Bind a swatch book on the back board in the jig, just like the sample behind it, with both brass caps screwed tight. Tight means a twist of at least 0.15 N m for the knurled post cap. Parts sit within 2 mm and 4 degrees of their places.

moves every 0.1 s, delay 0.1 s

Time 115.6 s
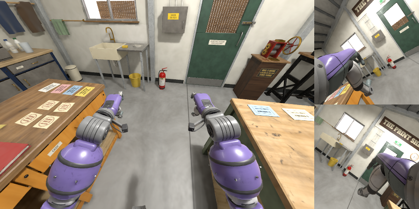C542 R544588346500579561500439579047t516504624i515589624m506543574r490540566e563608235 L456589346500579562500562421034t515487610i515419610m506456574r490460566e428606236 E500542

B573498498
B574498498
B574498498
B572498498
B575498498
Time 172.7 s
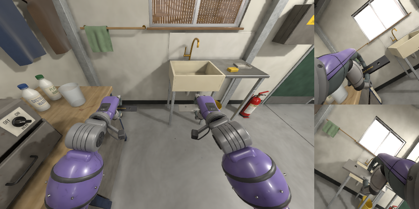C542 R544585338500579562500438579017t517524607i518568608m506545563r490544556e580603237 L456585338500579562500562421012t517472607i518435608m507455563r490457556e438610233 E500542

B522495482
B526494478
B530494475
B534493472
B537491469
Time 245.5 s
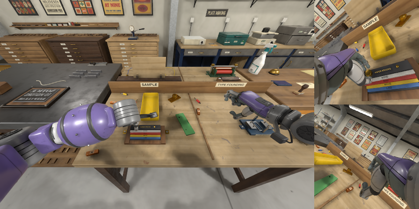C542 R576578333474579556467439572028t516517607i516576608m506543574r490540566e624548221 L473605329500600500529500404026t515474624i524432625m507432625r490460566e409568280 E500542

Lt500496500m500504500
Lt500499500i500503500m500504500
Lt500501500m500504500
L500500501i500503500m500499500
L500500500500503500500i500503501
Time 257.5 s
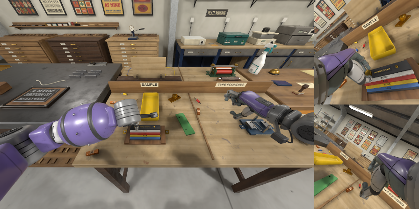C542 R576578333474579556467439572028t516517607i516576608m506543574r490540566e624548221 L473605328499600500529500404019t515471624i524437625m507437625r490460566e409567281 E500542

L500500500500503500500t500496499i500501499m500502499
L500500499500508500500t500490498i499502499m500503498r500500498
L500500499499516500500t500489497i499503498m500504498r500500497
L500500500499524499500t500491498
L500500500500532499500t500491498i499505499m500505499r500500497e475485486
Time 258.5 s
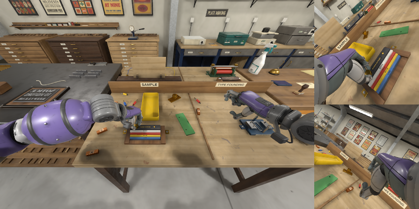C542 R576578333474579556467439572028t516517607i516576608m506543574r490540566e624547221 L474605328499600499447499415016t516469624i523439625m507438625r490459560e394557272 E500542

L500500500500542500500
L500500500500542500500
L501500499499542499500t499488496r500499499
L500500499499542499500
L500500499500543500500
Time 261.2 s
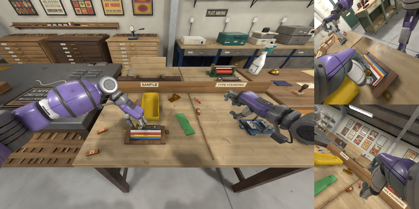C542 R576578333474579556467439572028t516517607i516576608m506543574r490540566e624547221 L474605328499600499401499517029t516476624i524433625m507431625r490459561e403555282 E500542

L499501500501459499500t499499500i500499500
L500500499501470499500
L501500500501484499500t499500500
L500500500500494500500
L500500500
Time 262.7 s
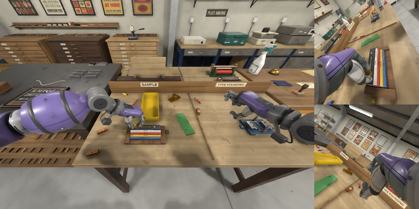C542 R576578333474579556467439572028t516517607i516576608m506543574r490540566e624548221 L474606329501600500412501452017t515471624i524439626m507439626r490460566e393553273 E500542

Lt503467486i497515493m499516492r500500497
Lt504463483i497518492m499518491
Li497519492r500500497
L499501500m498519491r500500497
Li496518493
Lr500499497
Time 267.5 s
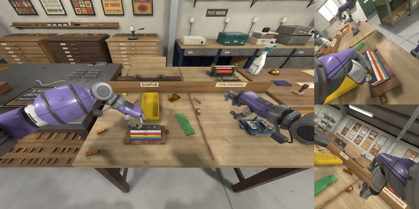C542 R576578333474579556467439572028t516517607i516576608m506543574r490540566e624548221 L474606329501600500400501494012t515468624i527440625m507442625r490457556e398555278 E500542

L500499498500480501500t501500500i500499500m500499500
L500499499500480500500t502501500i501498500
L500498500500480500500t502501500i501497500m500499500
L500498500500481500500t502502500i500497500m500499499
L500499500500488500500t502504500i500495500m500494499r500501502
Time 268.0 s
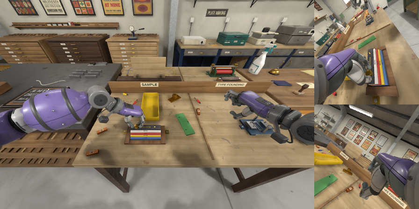C542 R576578333474579556467439572028t516517607i516576608m506543574r490540566e624547221 L474605329500600500409500459018t514471624i528438625m507439626r490457556e394553274 E500542

L500500499t501506500i498494500m500491499r500501505
Lt500503500i497495500m500494500r500503506
Lr500502506
Lt500497500i498503500m500502500r500501506
L500502500t500495500i499504500m500504500
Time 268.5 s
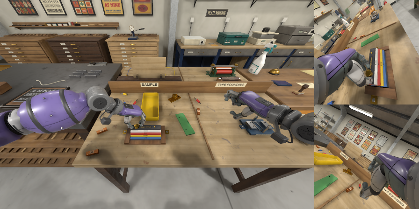C542 R576578333474579556467439572028t516517607i516576608m506543574r490540566e624547221 L474605329500600500412500453030t515476624i525431625m507431625r490460563e393552273 E500542

L501503499i499504500
L501503499t500496500i500504500m500504500
Lt500497500i500504500m500504500
Lt500496500i500504500m500504500
Lt500499500i500505500m500504500
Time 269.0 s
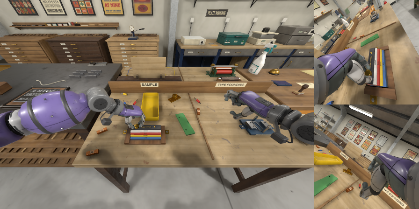C542 R576578333474579556467439572028t516517607i516576608m506543574r490540566e624548221 L474606329500600500412500453019t515471624i524438625m507437625r490460566e394553273 E500542

Lt501494498i499503499m500502499
Lt502480493i498509496m499508496r500500498
Lt504467486i497514494m499513493r500500497
Lt504464484i497516494m499515493
Li497517494m499515493r500500497
Li498517493r500500497
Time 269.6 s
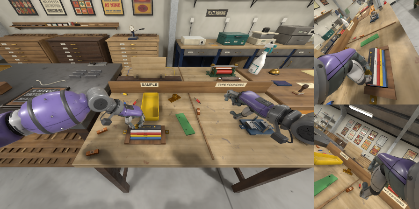C542 R576578333474579556467439572028t516517607i516576608m506543574r490540566e624548221 L474606328500600500412500453014t515468623i523439625m506439624r490460563e394553273 E500542

hold
Lr500499497
L500501500500501500500
L501501500500506500500
L501500500500512500500m500515493r500499497
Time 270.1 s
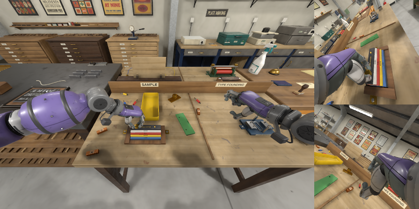C542 R576578333474579556467439572028t516517607i516576608m506543574r490540566e624548221 L474606328500600500411500454013t515468623i525441625m505440624r490459559e393553273 E500542

L501500500500515500500
L501501500500514500500
L501501500500509500500
hold
hold
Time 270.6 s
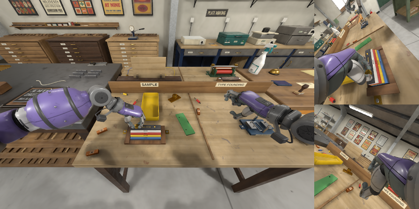C542 R576578333474579556467439572028t516517607i516576608m506543574r490540566e624548221 L474606329500600500404500473013t517469624i525440625m506440624r490458556e395553275 E500542

L501501499500507500500
L501500499500513500500e505498506
L501501499499515500500
L500501499499514500500
L500500499500509500500t500466484r500499500
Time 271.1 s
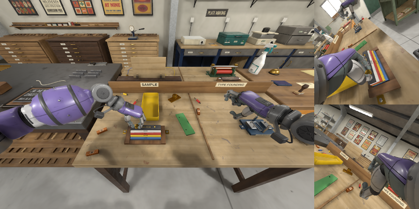C542 R576578333474579556467439572028t516517607i516576608m506543574r490540566e624548221 L474606329500600500400500491013t518469624i525440625m506440624r490458556e397553277 E500542

hold
hold
L501501499500506500500
L501501499500513500500
L500501499499515500500
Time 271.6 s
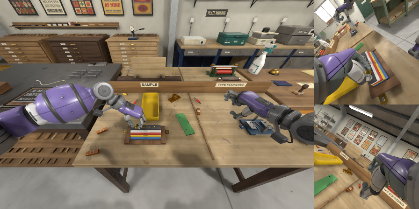C542 R576578333474579556467439572028t516517607i516576608m506543574r490540566e624548221 L474606329500600501400500502013t517468624i525440625m506440624r490457556e399554279 E500542

L500501499499514500500
L500500499500509500500
Lt499466484m500514493
hold
hold
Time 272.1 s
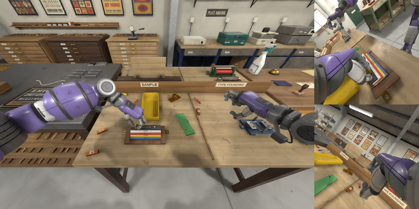C542 R576578333474579556467439572028t516517607i516576608m506543574r490540566e624548221 L474606329501600500402501518013t517468624i525440625m506440624r490457556e402554281 E500542

L500501498500507501500
L500501498500513501500
L500501498499515500500
L500501499499514500500
L500501498499509501500
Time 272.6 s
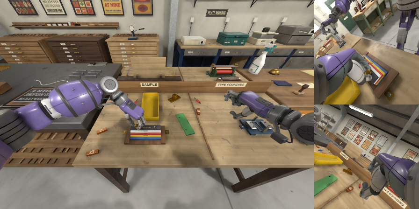C542 R576578333474579556467439572028t516517607i516576608m506543574r490540566e624548221 L474606329501600500406501535013t516468624i525440625m507440624r490457556e405555284 E500542

hold
hold
L500500498500507500500
L500500498500513500500e509496508
L499501499500515501500
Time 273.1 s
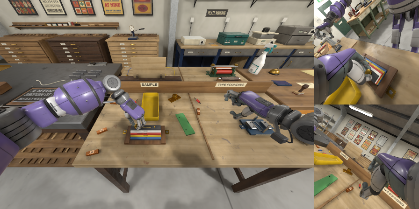C542 R576578333474579556467439572028t516517607i516576608m506543574r490540566e624548221 L474606329501600500411501546013t517468624i525440625m507440624r490457556e408555286 E500542

L499501498499515501500t497466484m499514493
L499501498499510501500
hold
hold
hold
L499500498500500500500t497482494i497509497m500507497
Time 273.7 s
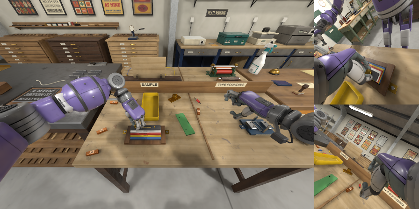C542 R576578333474579556467439572028t516517607i516576608m506543574r490540566e624548221 L474606329501600500419500559013t518469624i525439625m506441624r490457556e412554289 E500542

L499500498500497500500t500499500i500500501m500501500
L499499498500488501500t500501500i500499500m500499500
L500499499500477501500t500501500i501498500m500498500
L500499500500465500500t500501499i500498499m500498499
L500498500500456500500t500501500i500497500m500498500e469496477
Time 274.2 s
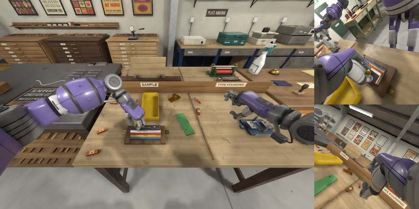C542 R576578333474579556467439572028t516517607i516576608m506543574r490540566e624547221 L474606328500600500410500543018t518472624i525438625m506439625r490457556e408554286 E500542

L499498500500452500500t499504500i500495500m500494500r500501504
L499499500500454499500t498504501i499495501m500494501r500502506
L500499500500461499500t498502500r500502507
L500500500500473499500i499498500r500501505
L500500501500485499500t499500500r500501504
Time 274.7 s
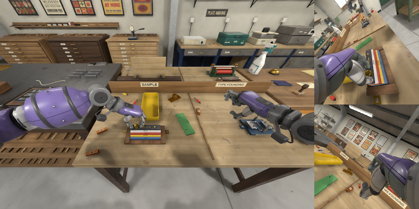C542 R576578333474579556467439572028t516517607i516576608m506543574r490540566e624547221 L474605328500600500406500465029t516476625i524432626m506432625r490459562e394552275 E500542

hold
L500500500500499500500
hold
hold
L500502499t500497500i500502500m500502500
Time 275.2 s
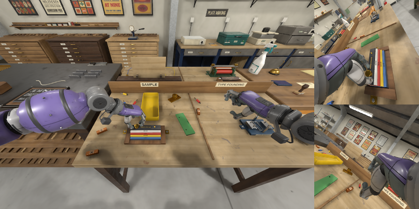C542 R576578333474579556467439572028t516517607i516576608m506543574r490540566e624547221 L474605328501600500412500453029t515476624i524431625m506432625r490460566e393552273 E500542

L499503499t500494500i500504500m500505500
Li500504500
L500501500501500501500t499495500i500504500m500505500
Lt499495500i500504500m500505500
L500502500500500500500t499495500i500504500m500499500
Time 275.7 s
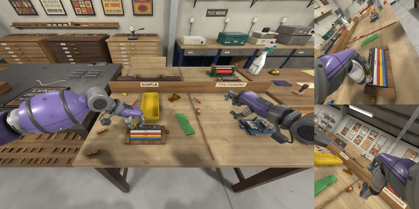C542 R576578333474579556467439572028t516517607i516576608m506543574r490540566e624548221 L474605328500600500412500453020t515471625i524436625m506436626r490460566e393552273 E500542

Lt500499499i500505500m500499499
Lt500496499i499500500m500502499
Lt501483495i498507498m500510497r500500499
Lt503469488i497513495m499515494r500500497
Lt505462481i497518492m499519491
Lt505463482r500500497
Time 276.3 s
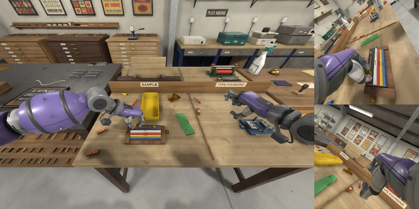C542 R576578333474579556467439572028t516517607i516576608m506543574r490540566e624548221 L474605328500600500412500453015t515468624i523439625m506438625r490460565e393552273 E500542

Lr500500497
hold
L500501501500501500500r500499497
L500501501500506500500
L500501501500512500500m499519491r500499497
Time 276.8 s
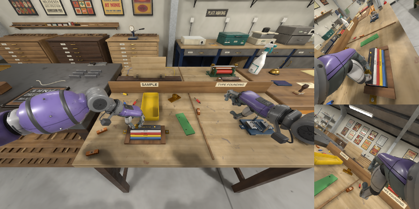C542 R576578333474579556467439572028t516517607i516576608m506543574r490540566e624548221 L474605328500600500412500453013t515467624i523439625m506438625r490460560e393552273 E500542

L500501500500515500500
L500501500500514500500e504498505
L500501500500509500500t502465483i498518493r500499499
hold
Lt499469486i497516494m501516493r500499499
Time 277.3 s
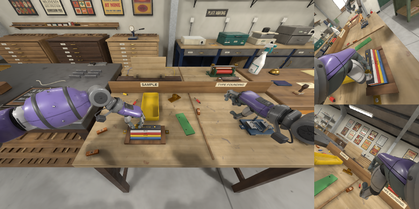C542 R576578333474579556467439572028t516517607i516576608m506543574r490540566e624548221 L473606328500600500404500473012t518466624i524439625m504439625r490458557e395552275 E500542

Lt499465483i496516493m501518491r500499499
L501501500500501500500
L500501501500506500500
L500501501500512500500
L501501501500514500500
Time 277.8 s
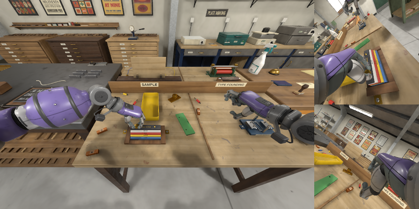C542 R576578333474579556467439572028t516517607i516576608m506543574r490540566e624548221 L473606328500600500402500480011t517466624i524440624m503439625r490457556e395552276 E500542

L501501500500514500500t498466484
L501501500500509500500
hold
Lt495467483i496517493m503518490
hold
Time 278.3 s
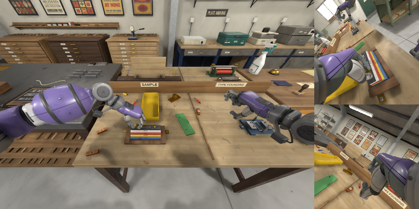C542 R576578333474579556467439572028t516517607i516576608m506543574r490540566e624548221 L473606328500600501400500495010t520465624i524440624m502440625r490457556e398553278 E500542

L501501499499502500500t493467483
L501501497499508500500t492466483m500517491
L501501496499513500500
L501501496499515500500
L501501496499515500500t490466483m499515492
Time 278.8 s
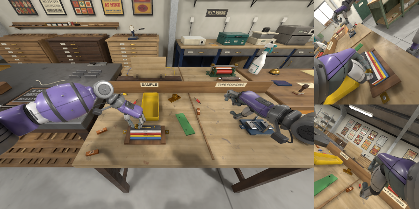C542 R576578333474579556467439572028t516517607i516576608m506543574r490540566e624547221 L473605329500600501400500507013t521467624i524437625m507440625r490457556e399553279 E500542

L500502496499510500500
Lt487466483i497521492
L500501496499503501500
hold
hold
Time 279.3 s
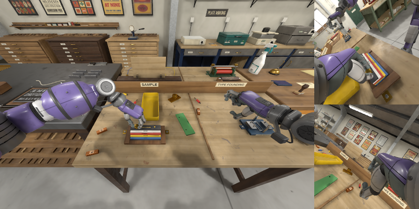C542 R576578333474579556467439572028t516517607i516576608m506543574r490540566e624547221 L473605329500600501402500518012t522466624i523437625m505441625r490457556e402553281 E500542

L500502497499507500500
L500502497499514500500
L500502496499516501500e511498510
L500502496499516501500e511497509
L500502496499510501500
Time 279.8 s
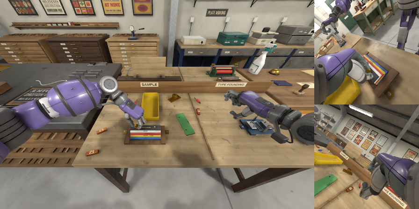C542 R576578333474579556467439572028t516517607i516576608m506543574r490540566e624548221 L473605329501600501406500534012t521466624i523437625m505441625r490457556e404553283 E500542

L500502496499505501500
hold
hold
L499503496499508500500t493467484m500514492
L497502498499513501500t515478489i498516494m499512494
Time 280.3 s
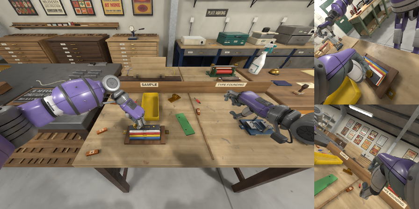C542 R576578333474579556467439572028t516517607i516576608m506543574r490540566e624547221 L474606328500600500409500541000t502451617i522445623m507444623r490457556e406553285 E500542

L497501501500515501500t516482492
L497501502500514500500
L496502501500509501500t513482491i498512495m497516492
L495502501500503501500t512482491m497517492
Lt512482490
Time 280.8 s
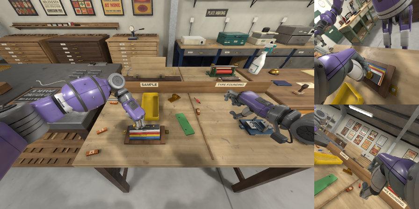C542 R576578333474579556467439572028t516517607i516576608m506543574r490540566e624548221 L474606328501600500420500560000t506448617i523447623m505442625r490457556e411553289 E500542

Lt512482490i497513494m500518491
L496502501t512483491
L497502501t510493497i498505497m498512494r500501502
L498502502t506514505i500493501m496501498r500501505
L499501502t504528507i502484502m498491500r501503507
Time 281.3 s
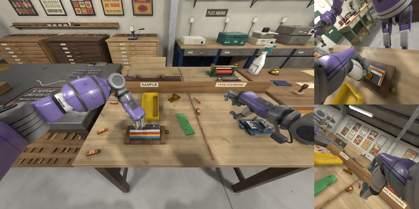C542 R576578333474579556467439572028t516517607i516576608m506543574r490540566e624548221 L475605328501600500420501560000t508447617i523447623m509441625r490458557e412553289 E500542

L499500501t504529507i502483503m500490500r500502508
L498500501t505533507i500489501m500492500
L497501502t508533506r500500503
L496501502t510535506m499497501
L495501502t511535505m499496501
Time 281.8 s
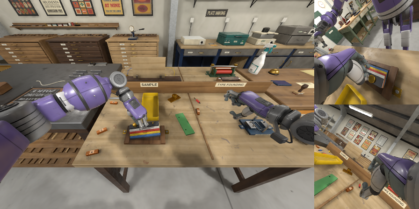C542 R576578333474579556467439572028t516517607i516576608m506543574r490540566e624548222 L476604328501600500420501560014t511461619i524430625m507433624r490460566e412553290 E500542

L493500501t511536505m498495503
L492500501t511536504m499493503
L491501502t512534503
L490501502m500489504
L489502501t513530501m500493503
